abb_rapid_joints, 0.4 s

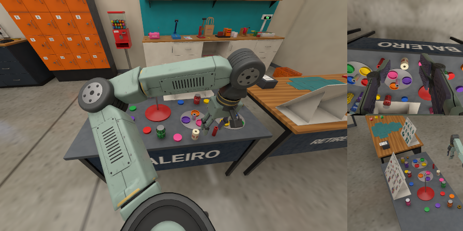R joints -32 108 62 125 67 103 76, 527 -195 1009, 15 1 -99, -9 100 -1, 58. Torso joints 618. Base. Camera 239 -9 1354, 73 -8 -68, -11 -99 0
MoveAbsJ [-32.1,108.4,61.5,125.1,66.6,102.8,75.9], vmax, fine, tool0;
g_MoveTo 57.9;
Set_torso [618.0];
Set_base [0.0,0.0,0.0];

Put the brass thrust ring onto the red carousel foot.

MoveAbsJ [-49.8,106.4,61.2,129.8,71.9,101.0,87.7], vmax, fine, tool0;
